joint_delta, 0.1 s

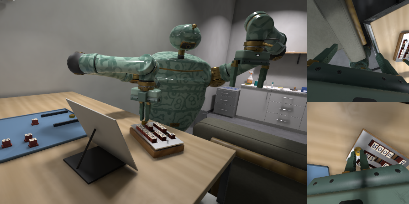R joints 122 59 -94 132 -115 111 -114, 421 -227 64, 1 0 -100, 48 88 0, 12. L joints 143 32 -97 94 164 -124 106, 512 142 231, 0 0 -100, 0 -100 0, 110. Torso joints 163. Base. Camera 1079 -331 301, -95 20 -24, 19 98 6

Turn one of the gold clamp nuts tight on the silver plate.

R522497474502510485243500 B500500500
